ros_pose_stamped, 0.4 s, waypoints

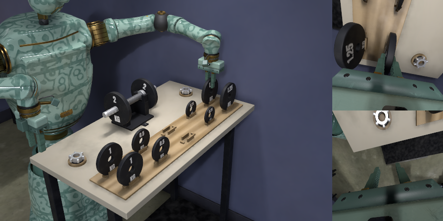R 449 -266 135, -1 0 -100, 99 15 -1, 44. L 492 558 95, 0 -1 -100, -99 -15 0, 15. Base. Camera 1492 -661 809, -64 60 -48, 69 72 -2
right_pose: {position: {x: 0.4494, y: -0.2661, z: 0.1347}, orientation: {x: -0.651, y: -0.759, z: 0.004, w: 0.002}}
right_gripper: {position: 0.0440}
left_pose: {position: {x: 0.4922, y: 0.5581, z: 0.0946}, orientation: {x: 0.759, y: -0.651, z: 0.003, w: 0.002}}
left_gripper: {position: 0.0150}
base: {forward: 0.0000, left: 0.0000, turn_left: 0.000}

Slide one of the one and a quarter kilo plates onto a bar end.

right_pose: {position: {x: 0.4490, y: -0.2664, z: 0.1350}, orientation: {x: -0.651, y: -0.759, z: 0.004, w: 0.002}}
left_pose: {position: {x: 0.4846, y: 0.5504, z: 0.1329}, orientation: {x: 0.793, y: -0.610, z: 0.002, w: -0.004}}
left_gripper: {position: 0.0010}
